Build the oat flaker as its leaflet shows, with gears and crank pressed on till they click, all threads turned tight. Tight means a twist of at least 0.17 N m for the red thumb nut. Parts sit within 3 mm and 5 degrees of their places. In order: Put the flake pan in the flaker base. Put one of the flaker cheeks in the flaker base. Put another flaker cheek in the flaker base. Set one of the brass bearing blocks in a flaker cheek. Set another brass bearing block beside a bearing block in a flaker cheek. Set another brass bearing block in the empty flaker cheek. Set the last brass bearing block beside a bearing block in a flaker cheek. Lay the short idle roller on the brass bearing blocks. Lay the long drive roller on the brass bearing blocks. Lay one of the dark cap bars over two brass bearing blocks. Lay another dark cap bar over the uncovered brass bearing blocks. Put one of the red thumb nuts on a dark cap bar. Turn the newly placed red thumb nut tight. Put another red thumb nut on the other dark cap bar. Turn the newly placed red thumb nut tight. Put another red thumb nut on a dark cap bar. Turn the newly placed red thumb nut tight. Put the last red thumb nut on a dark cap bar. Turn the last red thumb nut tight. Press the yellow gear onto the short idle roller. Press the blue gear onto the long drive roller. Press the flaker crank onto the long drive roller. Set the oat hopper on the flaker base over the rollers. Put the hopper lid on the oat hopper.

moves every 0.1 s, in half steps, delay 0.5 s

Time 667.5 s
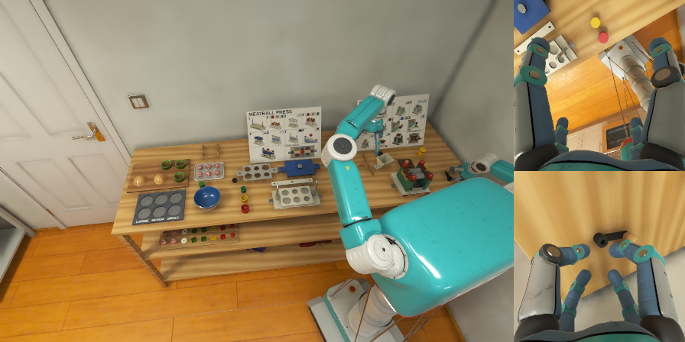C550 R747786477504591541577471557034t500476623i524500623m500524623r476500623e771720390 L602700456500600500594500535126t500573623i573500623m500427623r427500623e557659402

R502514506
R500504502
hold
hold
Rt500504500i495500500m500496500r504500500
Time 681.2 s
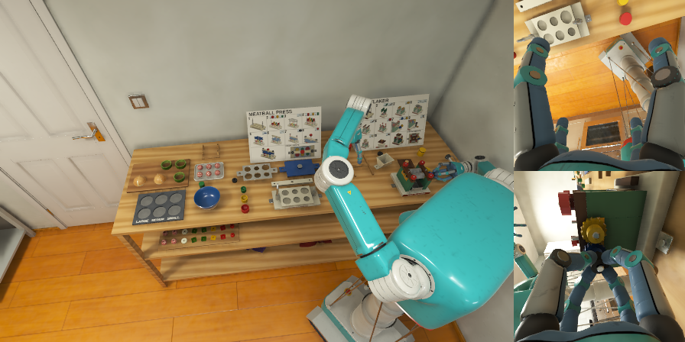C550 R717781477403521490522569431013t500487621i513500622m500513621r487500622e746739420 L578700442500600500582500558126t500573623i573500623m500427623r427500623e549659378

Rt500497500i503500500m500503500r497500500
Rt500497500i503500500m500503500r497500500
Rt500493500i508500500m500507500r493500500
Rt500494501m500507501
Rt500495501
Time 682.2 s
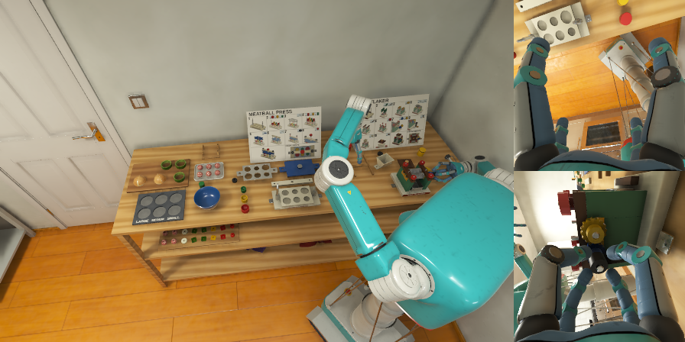C550 R717781477403521490522569431030t500478623i522500622m500522622r478500622e746739420 L578700442500600500582500558126t500573623i573500623m500427623r427500623e549659378

hold
R502496498
R506492499
R512486500
R514480501
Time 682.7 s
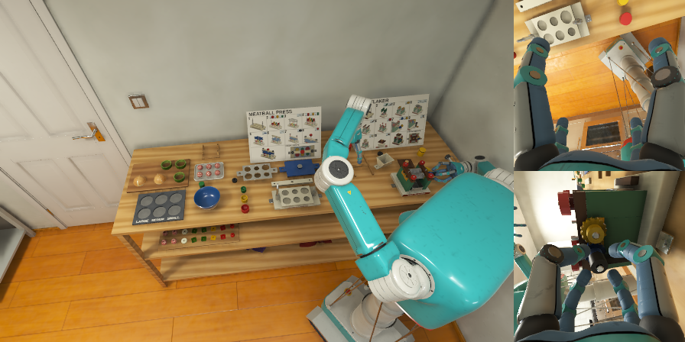C550 R717781477403521490522569431033t500477623i524500623m500523623r477500623e746739420 L578700442500600500582500558126t500573623i573500623m500427623r427500623e549659378

R512472500
R510464500
R506466499
R502474498
R500484498
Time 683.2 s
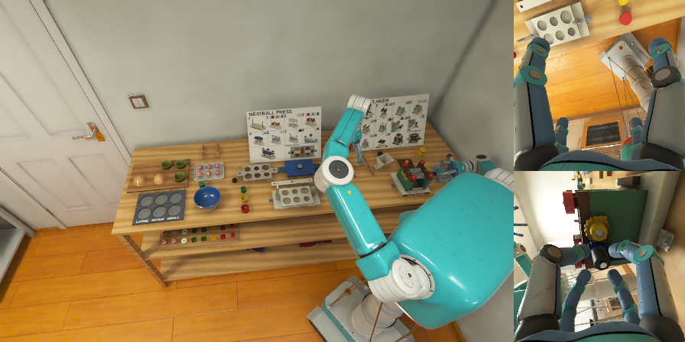C550 R719779477403521490522569431033t500477623i524500623m500523623r476500624e746739420 L578700442500600500582500558126t500573623i573500623m500427623r427500623e549659378

hold
hold
R500498500
hold
R497490504502500498500
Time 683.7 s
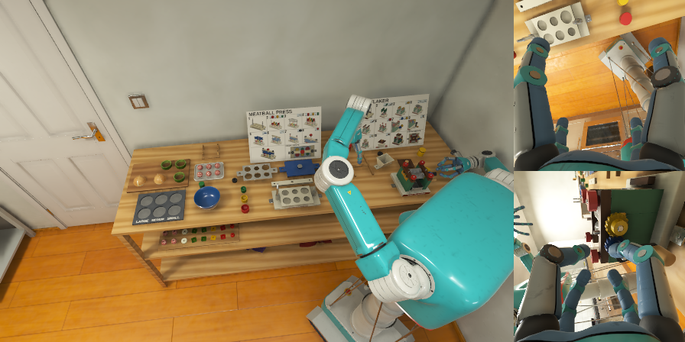C550 R721772477403521490522569431033t500477623i524500623m500523623r476500624e750736418 L578700442500600500582500558126t500573623i573500623m500427623r427500623e549659378

R490482508503500494500
R478472520508498489500
R464464536514496482500
R451460552517494475500
R440458560520494469500e503468535
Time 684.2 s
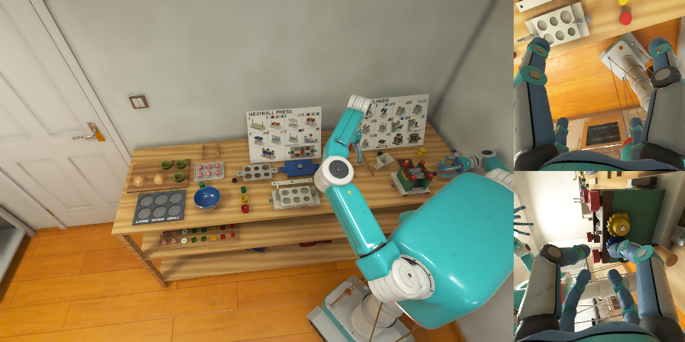C550 R720771477403521490522569431033t500477623i524500623m500523623r476500624e750736418 L578700442500600500582500558126t500573623i573500623m500427623r427500623e549659378

R432456564523492466500
R432458564521490465500
R429462562521490465500
R424468555521488465500
R416476545521486467500
